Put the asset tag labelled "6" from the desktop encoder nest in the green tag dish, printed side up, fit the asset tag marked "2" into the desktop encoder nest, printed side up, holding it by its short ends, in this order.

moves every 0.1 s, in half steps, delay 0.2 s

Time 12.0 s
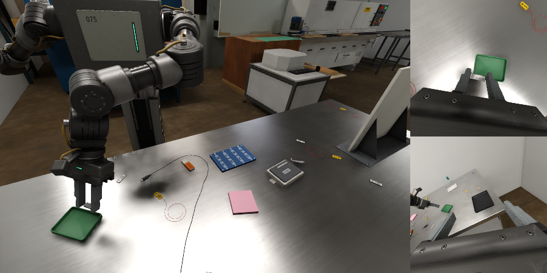C536 R310567366532540414405517473110e271564479 L425610317487591460405501532035e485534375

L473534492500506500500
L482528494500504500500
L485522496500504500500
L491512498
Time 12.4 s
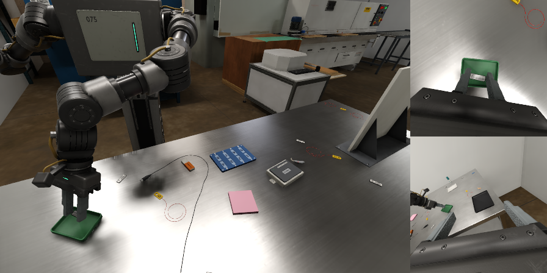C536 R311567366532540414405517473110e271564479 L419617315485591461407500536035e478537376

L494506501
hold
hold
L503500500
hold
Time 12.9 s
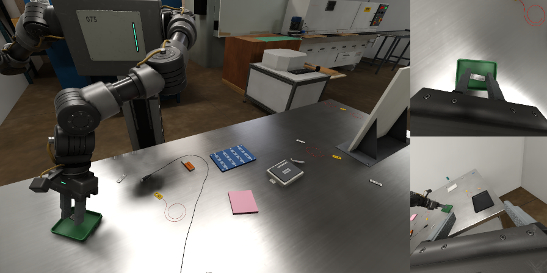C536 R311567366532540414405517473110e271564479 L418618315485591461407500537035e477539376

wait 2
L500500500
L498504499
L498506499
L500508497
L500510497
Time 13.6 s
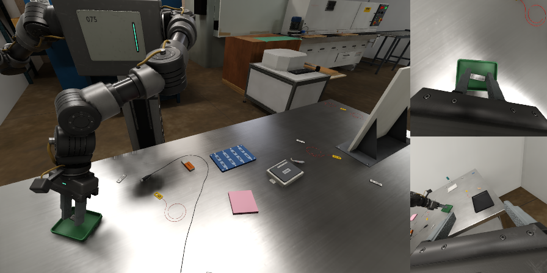C536 R311567366532540414405517473110e271564479 L418619314485591461407500537035e476539376

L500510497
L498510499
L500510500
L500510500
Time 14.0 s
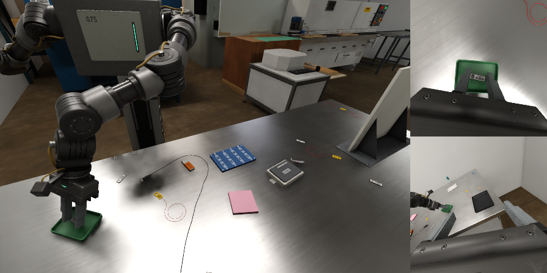C536 R311567366532540414405517473110e271564479 L417621314485591461407500537035e475540376

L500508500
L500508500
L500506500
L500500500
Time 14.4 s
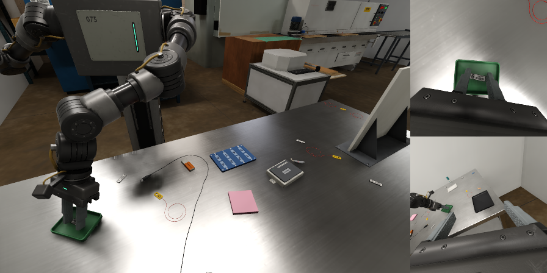C536 R311567366532540414405517473110e271564479 L417623314485591461407500537035e475541376

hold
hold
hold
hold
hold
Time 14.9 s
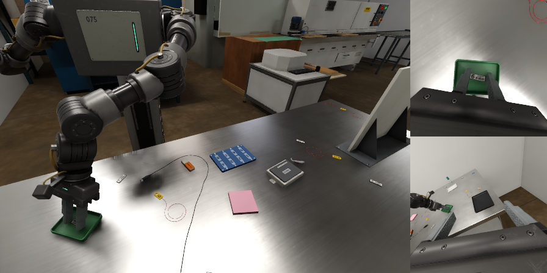C536 R311567366532540414405517473110e271564479 L417623314485591461407500537035e475541376

L500500500500500500510
L502500501500500500507
hold
hold
L500500500
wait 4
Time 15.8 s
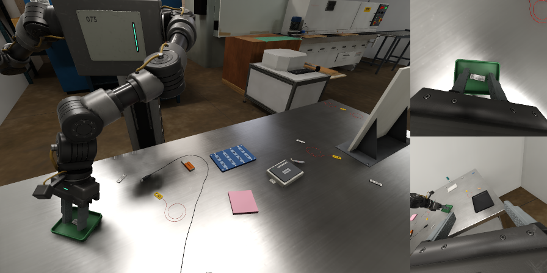C536 R311567366532540414405517473110e271564479 L417623314485591461407500537042e475541376

L500498500
L500496500
L503484502
L511468506
L528450513
L548438523500502500500
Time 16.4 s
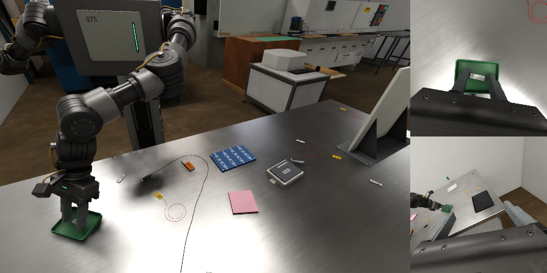C536 R310567366532540414405517473110e271564479 L419618315485591461407500537042e477539376

L569442534
L588458543500504500500
L598480549
L606492552
